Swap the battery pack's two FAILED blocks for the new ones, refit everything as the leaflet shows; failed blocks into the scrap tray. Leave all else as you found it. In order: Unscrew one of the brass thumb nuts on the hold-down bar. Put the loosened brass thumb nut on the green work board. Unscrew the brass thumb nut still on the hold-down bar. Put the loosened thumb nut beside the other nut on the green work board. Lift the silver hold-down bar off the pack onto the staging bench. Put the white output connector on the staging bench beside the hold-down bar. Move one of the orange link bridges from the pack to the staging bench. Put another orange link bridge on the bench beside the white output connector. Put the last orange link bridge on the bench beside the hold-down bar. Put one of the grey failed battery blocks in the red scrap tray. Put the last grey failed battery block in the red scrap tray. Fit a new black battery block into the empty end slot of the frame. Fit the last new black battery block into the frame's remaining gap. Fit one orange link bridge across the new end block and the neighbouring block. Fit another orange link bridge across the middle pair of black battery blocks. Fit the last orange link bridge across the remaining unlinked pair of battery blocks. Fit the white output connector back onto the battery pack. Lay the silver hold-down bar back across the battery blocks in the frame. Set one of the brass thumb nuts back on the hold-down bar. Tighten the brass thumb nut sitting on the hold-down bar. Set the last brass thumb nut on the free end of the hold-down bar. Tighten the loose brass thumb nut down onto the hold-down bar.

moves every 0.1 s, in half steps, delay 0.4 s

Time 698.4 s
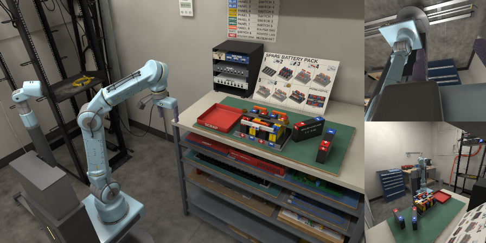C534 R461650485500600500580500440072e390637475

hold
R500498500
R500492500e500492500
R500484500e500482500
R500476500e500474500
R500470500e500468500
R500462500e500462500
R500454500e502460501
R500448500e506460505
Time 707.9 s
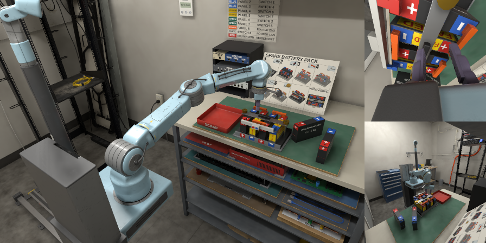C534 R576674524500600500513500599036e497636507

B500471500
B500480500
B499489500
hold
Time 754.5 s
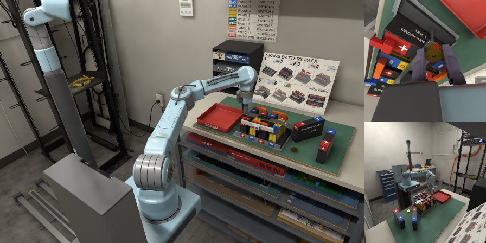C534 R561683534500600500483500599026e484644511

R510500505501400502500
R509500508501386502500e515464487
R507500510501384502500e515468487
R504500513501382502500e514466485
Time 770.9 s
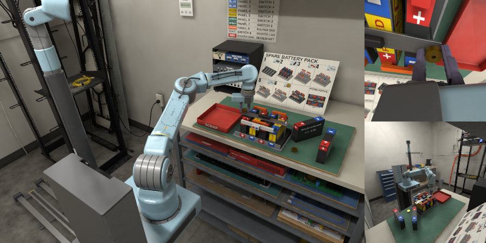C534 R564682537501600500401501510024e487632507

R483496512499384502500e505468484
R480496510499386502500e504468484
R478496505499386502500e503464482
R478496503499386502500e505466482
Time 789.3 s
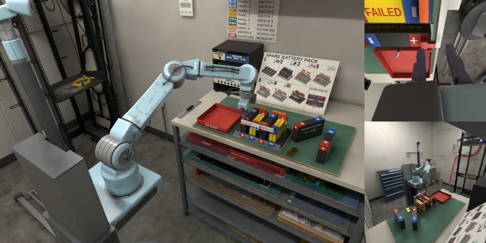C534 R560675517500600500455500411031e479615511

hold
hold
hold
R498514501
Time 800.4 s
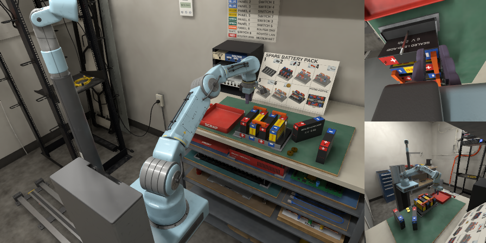C534 R569677548500600500561500580022e511623490

hold
hold
hold
hold
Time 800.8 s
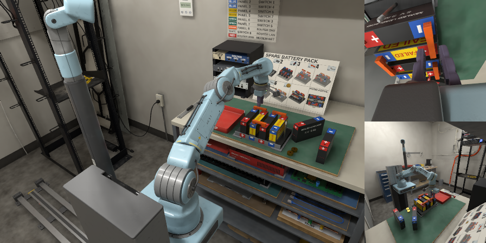C534 R580677540500600500561500580022e522623482

hold
hold
R502516499
R502530499
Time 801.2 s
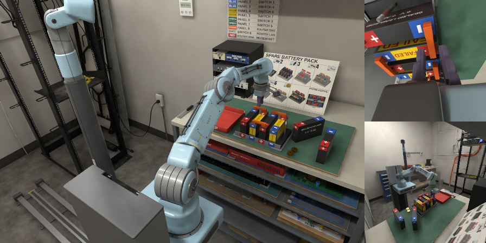C534 R579677540500600500561500580022e522623482

R503534503
R504528505
R505518503
R502508499
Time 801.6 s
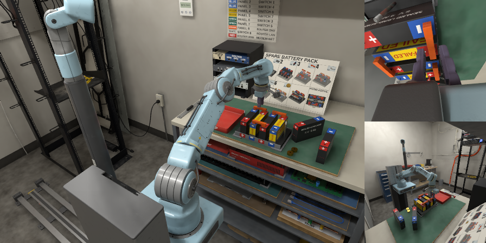C534 R580679540501600500561500580022e522623482

hold
hold
R500500500500500500478
hold
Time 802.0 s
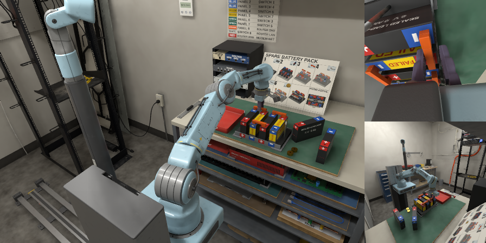C534 R580684540500600500561500580022e523626483

hold
hold
hold
hold
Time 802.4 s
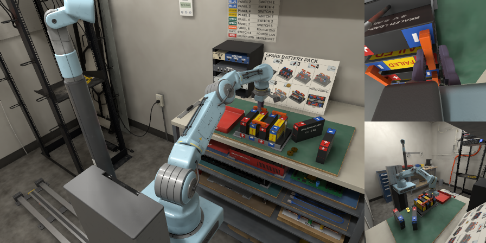C534 R580684540500600500561500580018e523626483

hold
hold
R499488498
R499474498
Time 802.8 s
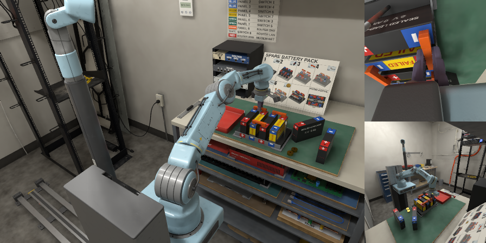C534 R580684541501600500561500580010e523626483

R499458498
R496460501
R483468505
R463476509
R434490516
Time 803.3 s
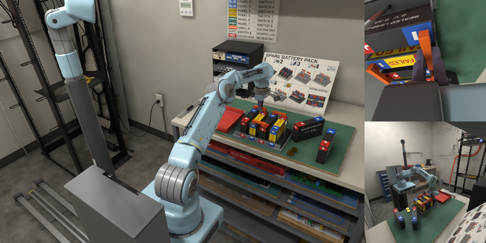C534 R580682540500600500561500580010e523625482

R408500522
R391504525e409458516
R383510528e407466516
R383520528e412476513
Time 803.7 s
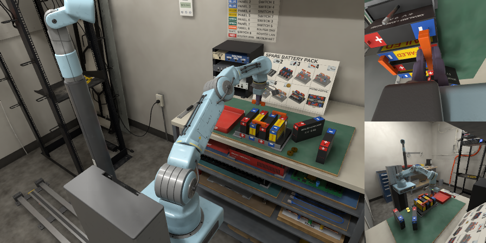C534 R576675541500600500561500580010e520621482

R382526526e418482511
R385530527e421490508
R385532527e425498508
R385534527e427502508
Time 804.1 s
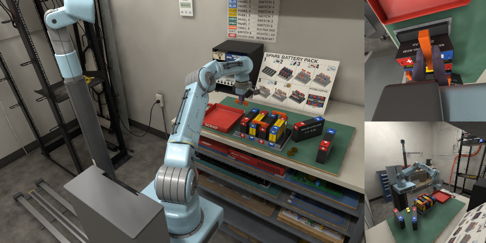C534 R554676546500600500561500580010e502612485

R387534526e429508507
R387534526e431512507
R385536527e433518506
R385536527e435522507
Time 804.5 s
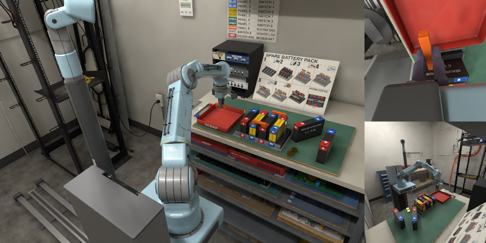C534 R528682552500600500561500580010e484610487

R393540525e440528508
R408552520
R431562515
R461568510
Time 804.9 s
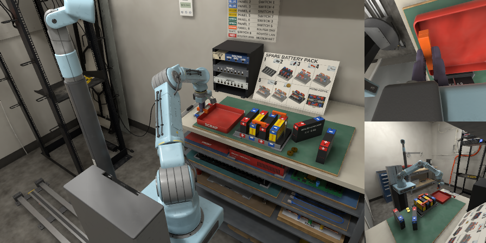C534 R503690557500600500561500580010e469612488

R485566505
R496550501
R500528500
R500510500
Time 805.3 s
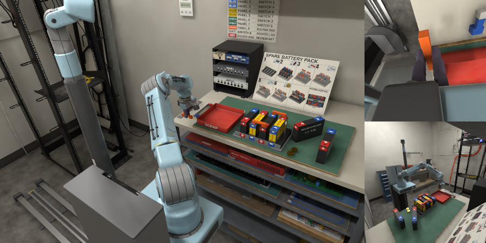C534 R483701561500600499561500580010e458619490

hold
hold
R500500500500500500510
hold
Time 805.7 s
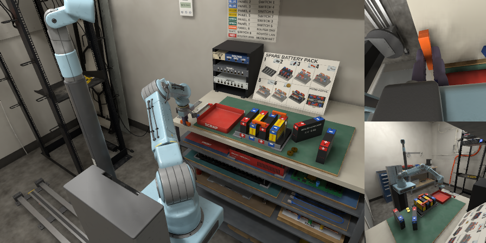C534 R481712562500600500561500580010e458625492

hold
hold
R500498500
R499488498
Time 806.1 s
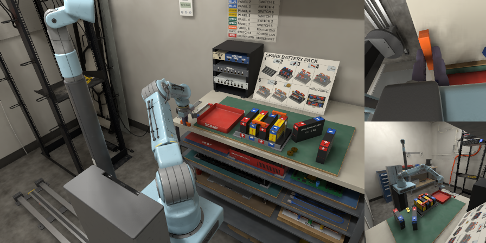C534 R481712562500600500561500580011e458626493

R499472496500500500497
R503452495e493472485
R513440494500500500489
R536444489
R561454481500500500496
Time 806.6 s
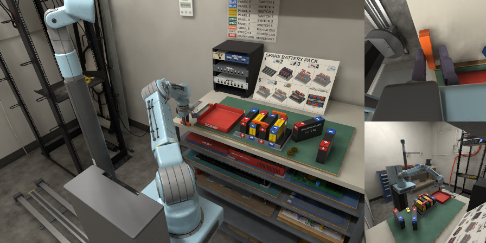C534 R481711562500600500561500580020e457625492

R584460474
R601460467500500500505e551466489
R608462465e553470490
R608466465500500500504e560474490
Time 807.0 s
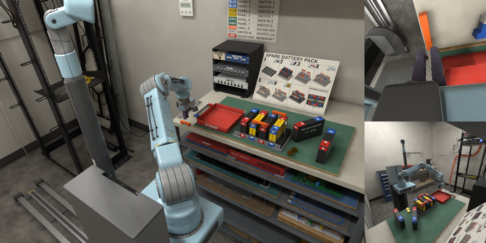C534 R485700560500600500561500580008e459618490

R608466465e564478491
R612466463500500500503e565482488
R608466465e565486488
R611466466500500500503e567490488
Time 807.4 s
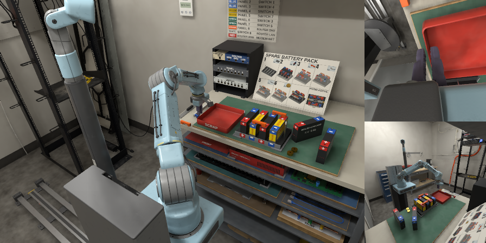C534 R505691554500600500561500580009e469610487

R611466466
R610470464
R610476464
R614482463
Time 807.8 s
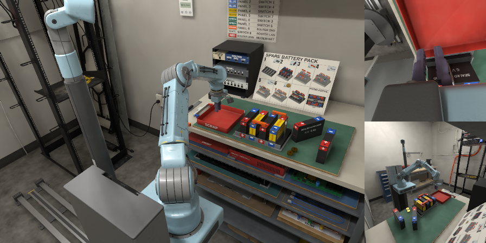C534 R529684546500600500560500580014e483606485

R614490463e576526489
R612494463500500500503e579534490
R614498463e586540486
R612500463
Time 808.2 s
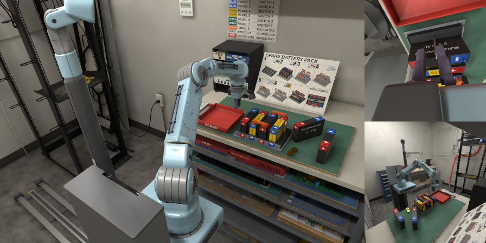C534 R554677539500600500560500580017e499605482

R601504467
R586506474
R561508481
R538508486
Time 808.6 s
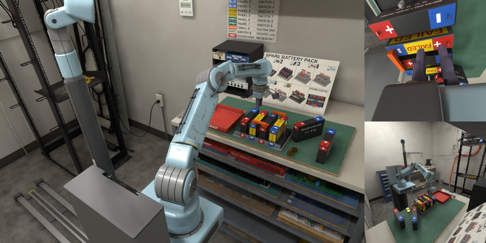C534 R579675531500600500560500580020e517612479

R515504495
hold
hold
hold
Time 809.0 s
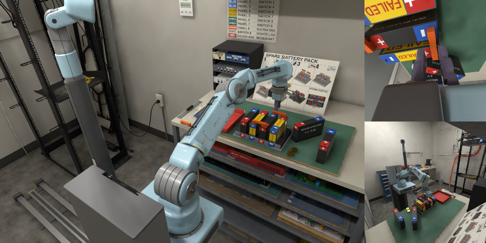C534 R598676525500600500560500580020e534623475

hold
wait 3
R498514501
R500530500
R501536502
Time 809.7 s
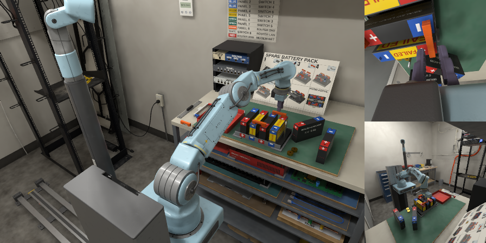C534 R600677525500600500560500580020e536625474

R503532503
R503518503
hold
hold
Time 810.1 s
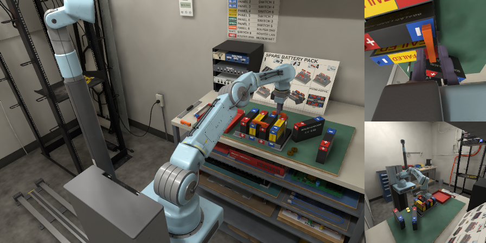C534 R600681525500600500560500580020e535625474

R500500500500500500480
hold
hold
hold
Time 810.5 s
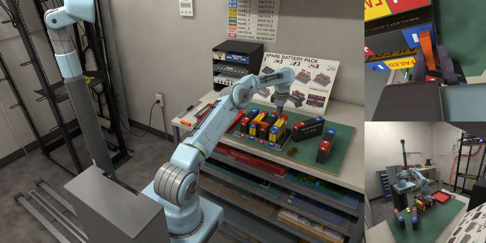C534 R600684525500600500560500580020e536628475

hold
hold
hold
hold
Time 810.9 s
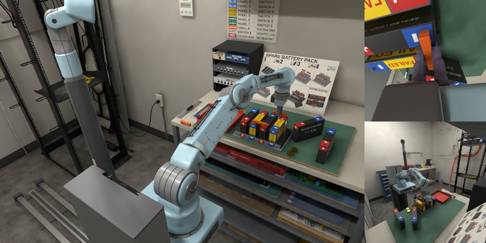C534 R600684525500600500560500580011e536628475

R499488498
R499476498
R499458498
R496460501
R486468509
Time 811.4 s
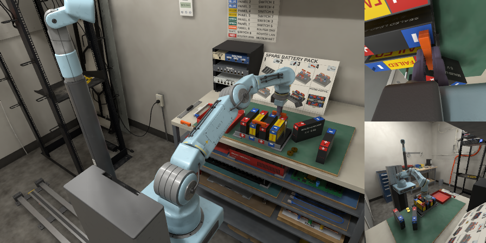C534 R600684525500600500561500580010e536628475

R469476514
R439488527
R416496539e426458531
R399500546e414462533
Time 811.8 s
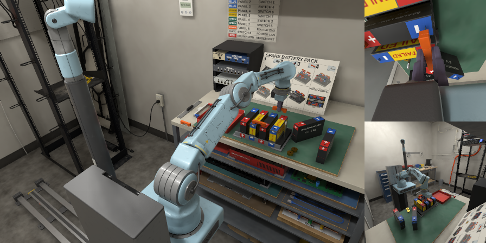C534 R600676525500600500560500580010e536626474

R393502548
R391500546
R389500549
R388508549
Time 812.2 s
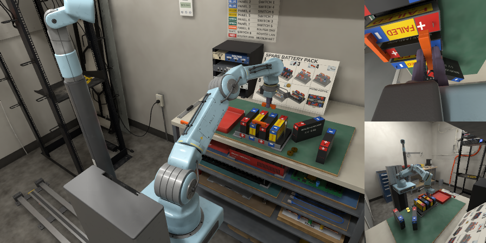C534 R585674532500600500560500580010e526618478

R389514549e425494523
R391522548e428504524
R391528548e432510523
R395534547
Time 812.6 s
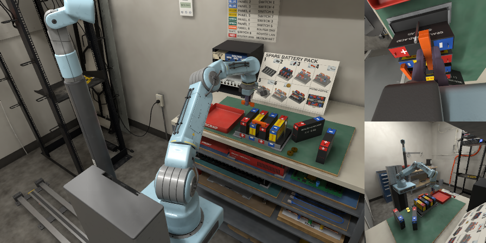C534 R564675541500600500560500580010e508611482

R395536547
R395536547
R395534547
R393536548e443538520
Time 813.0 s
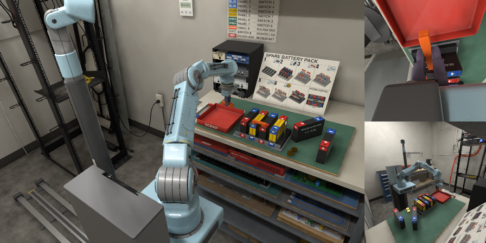C534 R537680552500600500561500580010e493611487

R395536547e445544519
R398540544e451548519
R409542538
R434548529
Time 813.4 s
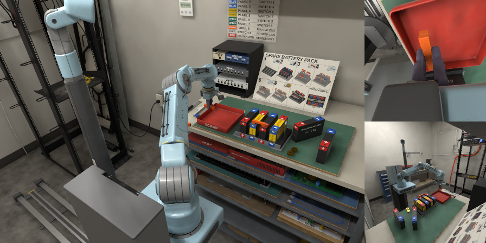C534 R514688562500600500560500580010e480616491

R458556519
R480562510
R490562503
R498546501
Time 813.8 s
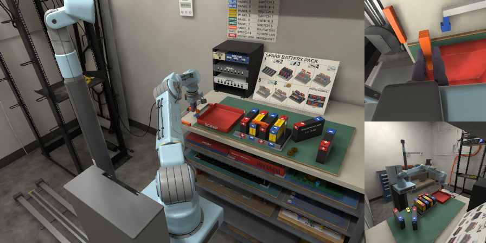C534 R493697571500600500560500580010e470627495

R500528500
hold
R500502500
hold
